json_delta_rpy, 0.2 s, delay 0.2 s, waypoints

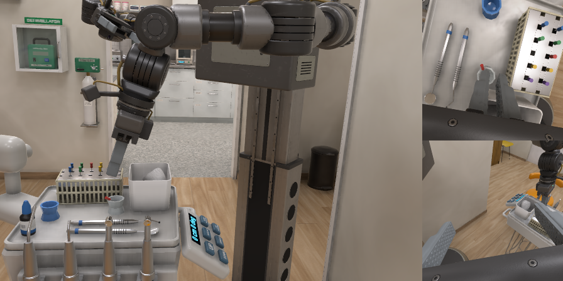R 353 -248 341, 9 93 -35, 95 3 32, 110. L 667 81 90, 24 -20 -95, -66 -75 0, 11. Camera 1110 667 346, -76 -59 -26, -62 78 4

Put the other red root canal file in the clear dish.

{"right": {"position": {"x": -0.3, "y": 0.8, "z": 0.2}}, "left": {"position": {"x": -25.9, "y": -63.0, "z": 21.4}, "rotation": {"roll": -3.7, "pitch": -3.6, "yaw": 0.1}}}
